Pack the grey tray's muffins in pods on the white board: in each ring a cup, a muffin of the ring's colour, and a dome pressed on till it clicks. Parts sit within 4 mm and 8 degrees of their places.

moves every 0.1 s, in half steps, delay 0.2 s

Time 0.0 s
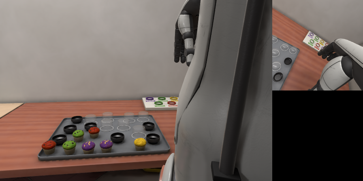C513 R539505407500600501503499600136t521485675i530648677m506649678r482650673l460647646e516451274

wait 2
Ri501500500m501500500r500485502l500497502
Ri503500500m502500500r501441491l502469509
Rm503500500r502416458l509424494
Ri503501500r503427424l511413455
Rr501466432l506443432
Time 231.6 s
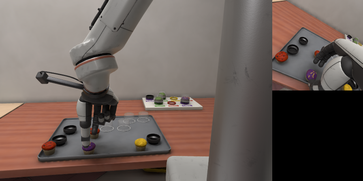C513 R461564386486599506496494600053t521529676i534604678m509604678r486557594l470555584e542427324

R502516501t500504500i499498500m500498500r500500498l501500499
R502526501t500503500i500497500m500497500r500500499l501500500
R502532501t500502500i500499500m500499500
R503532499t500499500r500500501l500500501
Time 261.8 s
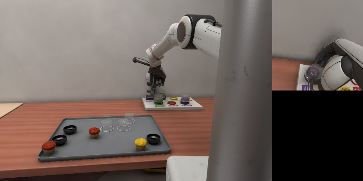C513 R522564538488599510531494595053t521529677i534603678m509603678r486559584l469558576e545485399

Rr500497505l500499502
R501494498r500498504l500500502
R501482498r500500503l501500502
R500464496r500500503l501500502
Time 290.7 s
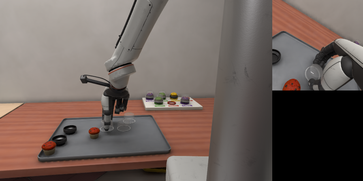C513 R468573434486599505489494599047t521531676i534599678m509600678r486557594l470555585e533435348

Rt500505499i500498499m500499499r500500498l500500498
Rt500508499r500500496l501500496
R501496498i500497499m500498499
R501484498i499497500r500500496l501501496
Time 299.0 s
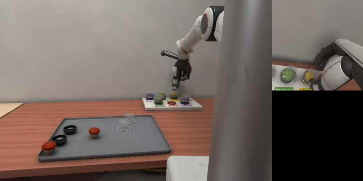C513 R561554541489599510530493595038t521537677i534595678m509596678r486557594l470556585e563479398

R498498499500498493500t500510500i500494500m500489500
R499496502500496493500t500509500i500494500m500495500
R500496500500496493500t500504500m500496500
R500498500499498495500t500500499m500499500
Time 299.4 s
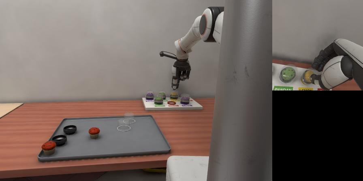C513 R561554541494599509527493596012t521550677i534583679m509583678r486557594l470556585e562480399

R498498499499498495500t500504499i500497499m500496499r500500499l501500499
R500498500500498493500t500501500i500500499m500499500r499500500l501500500
R499498497500498493500
R499500497499498495500i500501500
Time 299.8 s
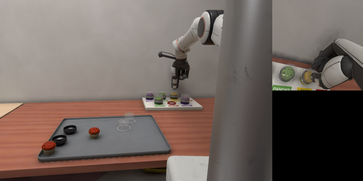C513 R561554541499600508525492596007t521552676i534580678m509580678r486557593l470556584e561481399

R498498499499498497500
R501498498499498497500
R501498498
R501502498
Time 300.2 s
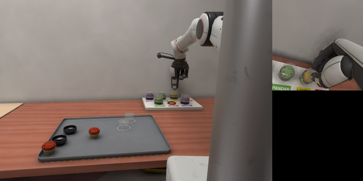C513 R561555541502600508524492597008t521551677i534581678m509581678r485557594l470556585e560483400

hold
R502502497
R500504496
R499508497
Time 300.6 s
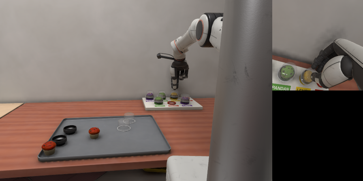C513 R561555541502600507524492597008t521551677i534581678m509581678r485557594l470556585e560483400

R501508498
R502510497
R501516494t500501500
R501522494
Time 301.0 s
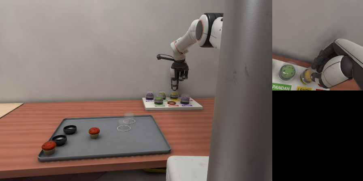C513 R561557541502600508524492597008t521551677i534581678m509581678r485557594l470556585e560483400

R502528497500500500500
R502534497
R503538495
hold
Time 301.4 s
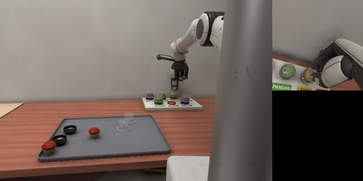C513 R561557541502600508524491597008t521551676i534581678m509581678r485557594l470556585e560483400

Rt501501500
Rm500501500
hold
R502532497t501498500i500503500m500504500
R503512499t501491500i500510500m500511500
R502492501t502483500i500516500m500518500
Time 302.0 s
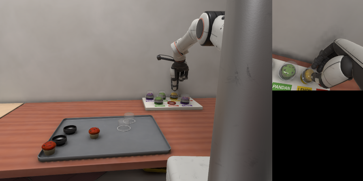C513 R561557541502600509524491597008t521551676i534581678m509581678r485557594l470556585e560482400

R502482501t501475500i500520500m499522500
R501478498t501475499m500518500
Rt499490500i500507500m500507500
Rt499500500m501500500
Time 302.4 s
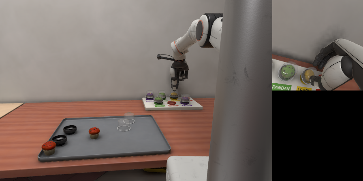C513 R561555541502600508524492597047t522532676i534600678m508602677r485557594l470556585e560483400

R501498498501500503500t499506501m500497501
R502496497501502505500
R504496498501502505500
R502498497501502505500
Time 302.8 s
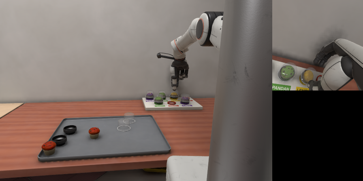C513 R561555541501600508524492597055t521528676i534604678m509604678r485557594l470556585e560482399

R503500495501504505500
R503498495500504507500
R504498498502502508500
R504498498503502507500
